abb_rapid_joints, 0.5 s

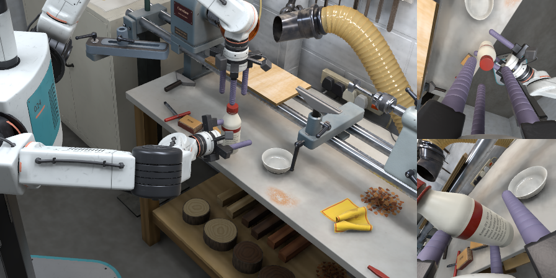R joints 95 6 56 102 -28 58 -73, 616 243 107, 69 68 -24, 70 -71 0, 81. L joints 156 8 7 101 5 -66 -153, 594 240 255, 0 0 -100, -1 -100 0, 56. Torso joints 713. Camera 589 -1124 1182, -3 78 -63, 100 7 3
T_ROB_R: MoveAbsJ [94.9,5.7,56.3,101.6,-28.0,57.7,-73.0], vmax, fine, tool0;
T_ROB_R: g_MoveTo 81.3;
T_ROB_L: MoveAbsJ [155.5,8.4,6.9,100.8,5.2,-65.6,-152.6], vmax, fine, tool0;
T_ROB_L: g_MoveTo 56.2;
Set_torso [713.4];

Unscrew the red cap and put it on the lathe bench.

T_ROB_R: MoveAbsJ [94.9,5.6,56.3,101.6,-28.0,57.8,-73.0], vmax, fine, tool0;
T_ROB_R: g_MoveTo 75.6;
T_ROB_L: MoveAbsJ [152.7,10.5,8.4,101.3,0.6,-62.7,-152.7], vmax, fine, tool0;
T_ROB_L: g_MoveTo 50.2;
